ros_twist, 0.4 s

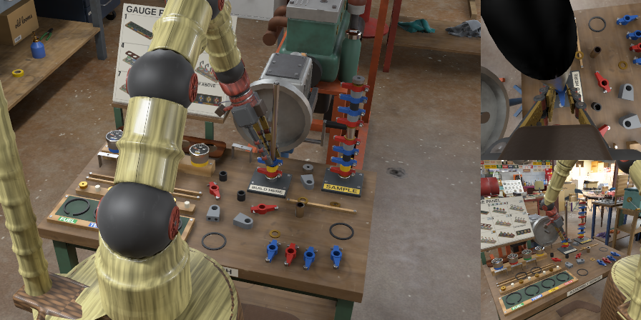R 700 10 872, 4 -44 -90, -100 -7 0, 25. Camera -550 -412 1806, 75 31 -59, 39 -92 2

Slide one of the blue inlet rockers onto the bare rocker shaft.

twist: {linear: {x: 0.000, y: 0.001, z: 0.000}, angular: {x: 0.00, y: 0.00, z: 0.00}}
gripper: {position: 0.041}
